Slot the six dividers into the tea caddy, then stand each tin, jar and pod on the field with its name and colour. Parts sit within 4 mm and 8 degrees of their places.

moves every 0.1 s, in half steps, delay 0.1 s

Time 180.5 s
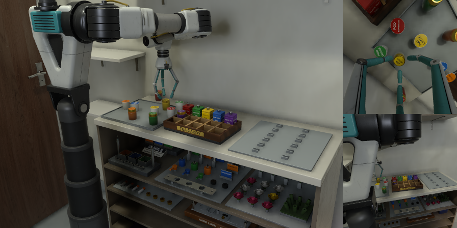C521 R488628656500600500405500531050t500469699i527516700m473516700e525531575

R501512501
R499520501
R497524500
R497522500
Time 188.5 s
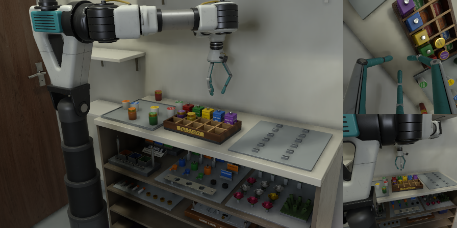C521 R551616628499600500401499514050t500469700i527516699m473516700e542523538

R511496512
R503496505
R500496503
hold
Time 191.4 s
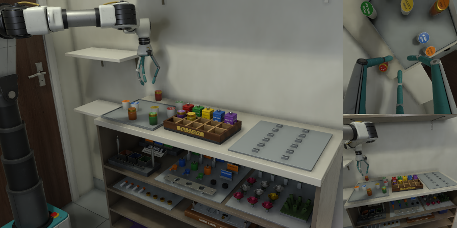C521 R463616681500600500401500514050t500469700i527516699m473516700e453523591

hold
hold
hold
hold
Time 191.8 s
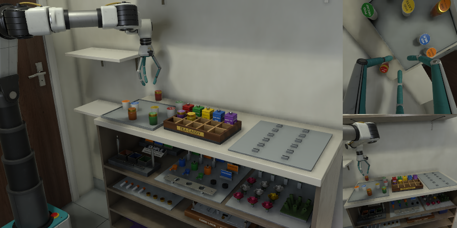C521 R465616680499600500401499514050t500469700i527516699m473516700e453523590

hold
hold
hold
hold
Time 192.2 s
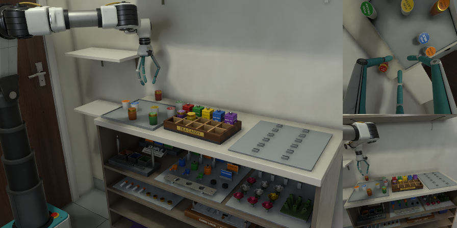C521 R464616681500600500401500514050t500469700i527516699m473516700e453523591

R503502508
R508506521501500499500
R519514539503500497500
R529522555504500496500
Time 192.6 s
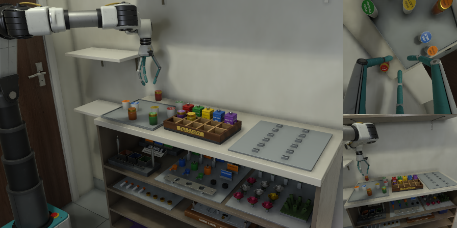C521 R466617684500600501401500514050t500469700i527516699m473516700e452524594

R538532569508500494500
R541536577509500492500
R538538569
R529538555e465530566
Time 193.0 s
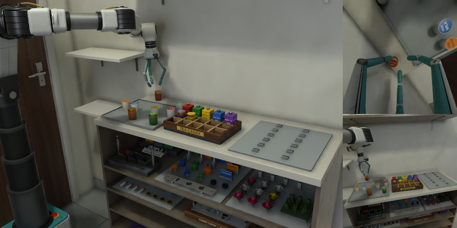C521 R474624697503600505401502514050t500469700i527516699m473516700e447529607

R516534533503500497500e474522547
R508526518
R503514505
R499510501
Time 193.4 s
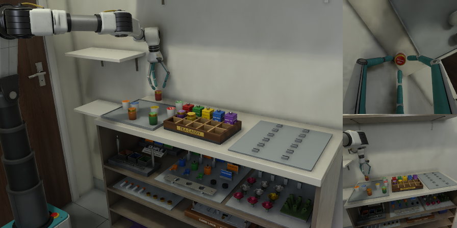C521 R476629702504600506401503514050t500469700i527516699m473516700e444532613

hold
hold
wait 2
R497496497
hold
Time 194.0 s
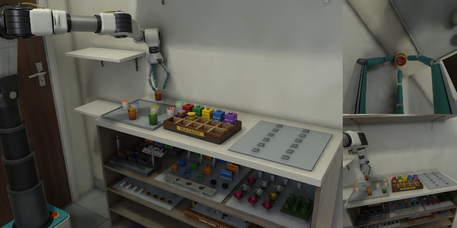C521 R477630702504600506401503514050t500469700i527516699m473516700e444533613

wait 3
R496496499
hold
hold
R493502499
R492510500501500499500
R492520500
R493524499
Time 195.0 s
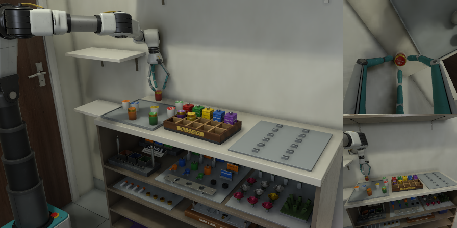C521 R476632702504600506401503514050t500469700i527516699m473516700e444534613

R496520499
R496516499t500504500i498498500m503498500
R497508500t500506500i496497500m505497500
R496504499t500506500
